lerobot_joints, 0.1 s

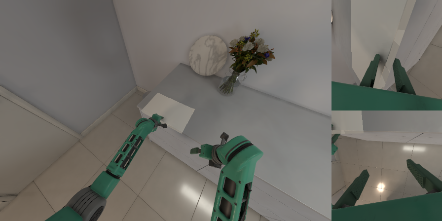R joints -18 -6 49 78 132 145 -53, 466 -42 1054, 11 20 -97, 31 -94 -16, 104. L joints 8 -16 38 68 20 -54 96, 593 300 879, 69 2 -72, -72 -3 -69, 35. Torso joints 398. Base. Head 34 55. Camera 260 40 1610, 48 32 -82, 55 -83 0
{"right_j1.pos": -18.2, "right_j2.pos": -6.1, "right_j3.pos": 49.1, "right_j4.pos": 78.1, "right_j5.pos": 132.2, "right_j6.pos": 144.8, "right_j7.pos": -52.8, "right_grip.pos": 100, "left_j1.pos": 7.7, "left_j2.pos": -15.7, "left_j3.pos": 37.7, "left_j4.pos": 68.2, "left_j5.pos": 19.9, "left_j6.pos": -54.2, "left_j7.pos": 96.4, "left_grip.pos": 33, "t1.pos": 398.0, "forward.pos": 0.0, "left.pos": 0.0, "turn_left.pos": 0.0, "pan.pos": 33.5, "tilt.pos": 55.2}

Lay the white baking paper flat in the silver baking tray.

{"right_j1.pos": -18.3, "right_j2.pos": -6.3, "right_j3.pos": 49.2, "right_j4.pos": 78.2, "right_j5.pos": 132.1, "right_j6.pos": 144.9, "right_j7.pos": -52.8, "right_grip.pos": 100, "left_j1.pos": 8.0, "left_j2.pos": -18.8, "left_j3.pos": 37.6, "left_j4.pos": 70.8, "left_j5.pos": 19.8, "left_j6.pos": -51.4, "left_j7.pos": 94.9, "left_grip.pos": 13, "t1.pos": 397.8, "forward.pos": 0.0, "left.pos": 0.0, "turn_left.pos": 0.0, "pan.pos": 33.5, "tilt.pos": 55.2}
